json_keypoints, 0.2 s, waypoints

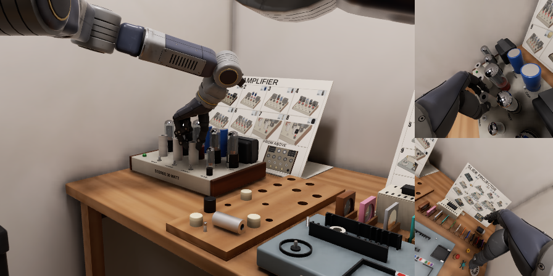R 480 -314 331, 0 0 -100, 100 0 0, 96, tips 15 -12 123, 21 106 124, 4 106 125, -13 107 122, -28 104 102. L 554 362 103, 4 4 -100, 12 -99 -3, 16, tips 14 -30 124, 24 -62 126, 3 -60 125, -10 -43 56, -22 -42 51. Base. Camera -147 -355 342, 71 67 -22, 69 -73 0
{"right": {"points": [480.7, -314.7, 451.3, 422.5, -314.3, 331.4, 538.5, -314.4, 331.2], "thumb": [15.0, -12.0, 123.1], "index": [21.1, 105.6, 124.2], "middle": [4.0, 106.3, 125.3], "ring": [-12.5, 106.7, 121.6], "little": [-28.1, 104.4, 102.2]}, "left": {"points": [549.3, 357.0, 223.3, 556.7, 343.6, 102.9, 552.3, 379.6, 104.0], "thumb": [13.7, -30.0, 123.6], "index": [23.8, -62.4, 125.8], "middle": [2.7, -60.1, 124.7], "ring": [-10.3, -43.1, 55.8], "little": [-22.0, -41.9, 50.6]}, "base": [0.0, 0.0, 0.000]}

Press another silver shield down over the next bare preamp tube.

{"right": {"points": [482.1, -313.5, 451.5, 423.8, -313.2, 331.7, 539.8, -313.2, 331.4]}, "left": {"points": [549.5, 358.1, 223.2, 555.0, 350.9, 103.0, 552.4, 372.5, 103.6], "thumb": [18.9, -65.7, 107.7], "index": [20.5, -40.8, 116.9], "middle": [4.7, -43.0, 116.7], "ring": [-10.6, -42.5, 55.6], "little": [-21.6, -41.9, 50.4]}, "base": [-0.1, 0.0, 0.000]}
